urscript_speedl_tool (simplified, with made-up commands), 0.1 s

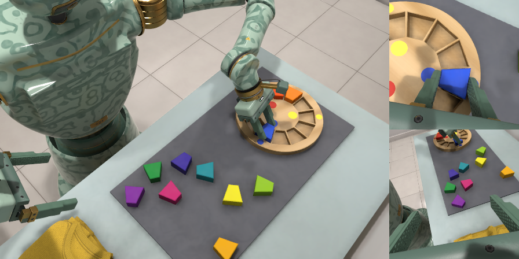R -256 588 283, 64 63 43, 59 -5 -80, 110. L 195 789 535, 42 86 -28, -57 0 -82, 43. Base. Camera 1600, 0 83 56, 100 0 0

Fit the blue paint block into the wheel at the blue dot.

right: speedl(in_tool([0.000, 0.000, 0.000, 0.00, 0.00, 0.00]), a=5)
right: rq_move(0)
left: speedl(in_tool([0.000, 0.000, 0.000, 0.00, 0.00, 0.00]), a=5)
left: rq_move(116)
set_base([0.000, 0.000, 0.00])
